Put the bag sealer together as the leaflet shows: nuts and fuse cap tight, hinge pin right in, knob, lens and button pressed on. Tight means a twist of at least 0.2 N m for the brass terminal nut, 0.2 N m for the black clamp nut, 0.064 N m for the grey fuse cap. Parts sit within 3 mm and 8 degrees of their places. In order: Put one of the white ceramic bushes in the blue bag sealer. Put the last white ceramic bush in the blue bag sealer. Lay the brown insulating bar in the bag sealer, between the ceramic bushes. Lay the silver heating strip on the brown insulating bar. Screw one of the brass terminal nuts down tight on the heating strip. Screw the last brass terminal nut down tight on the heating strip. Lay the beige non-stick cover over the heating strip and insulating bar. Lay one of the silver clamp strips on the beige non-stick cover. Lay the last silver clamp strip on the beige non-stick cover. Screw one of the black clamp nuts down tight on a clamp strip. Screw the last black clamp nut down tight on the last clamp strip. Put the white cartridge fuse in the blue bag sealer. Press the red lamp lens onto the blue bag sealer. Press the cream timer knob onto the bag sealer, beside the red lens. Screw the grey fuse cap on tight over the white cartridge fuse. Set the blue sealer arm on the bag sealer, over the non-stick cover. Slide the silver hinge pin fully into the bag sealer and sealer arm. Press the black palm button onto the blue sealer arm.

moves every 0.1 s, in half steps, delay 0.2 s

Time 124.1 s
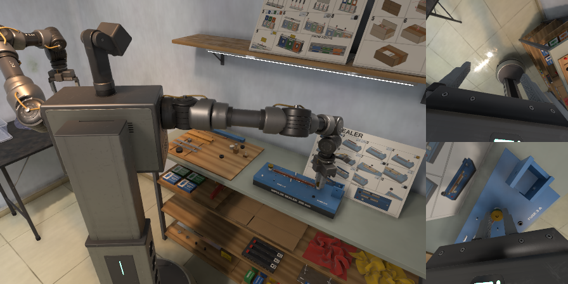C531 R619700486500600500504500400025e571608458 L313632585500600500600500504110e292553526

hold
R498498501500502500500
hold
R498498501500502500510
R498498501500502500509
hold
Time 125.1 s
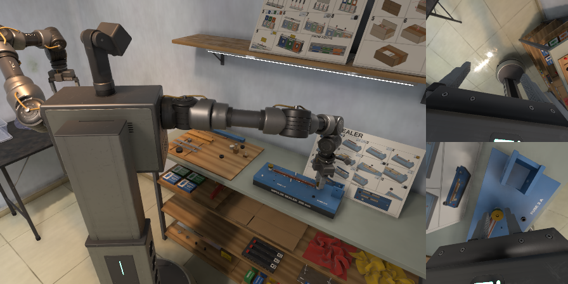C531 R619699486500600500498500400034e571607457 L313632585500600500600500504110e292553526

R460470538500480500500e497470488
R439478558500470500500e499464491
R427490565500464500500e498480501
R426496570500462500500
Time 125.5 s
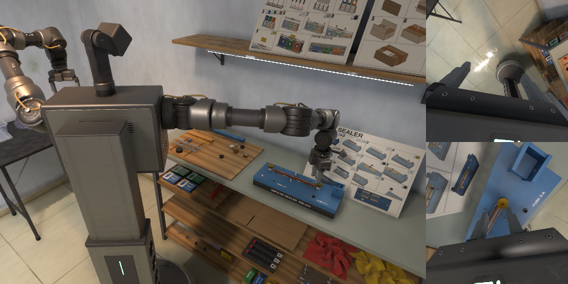C531 R612694493500600500511500401038e570602455 L313632584500600500600500504110e292553526

R426500570500462500500
R426500570501462502500e504492530
R425502569501462502500
R425500569501462502500
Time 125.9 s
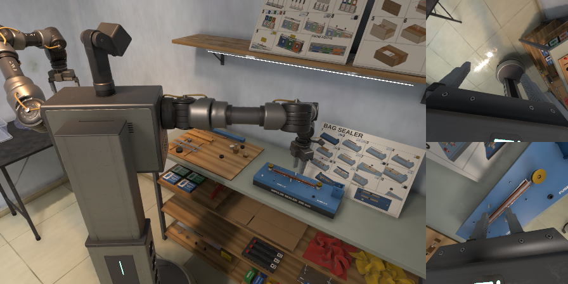C531 R596693508501600500539499408038e571601458 L313632584500600500600500504110e292553526

R424500571500462500500
R426500570500462500500
R426502570500462500500
R426502568498462501500
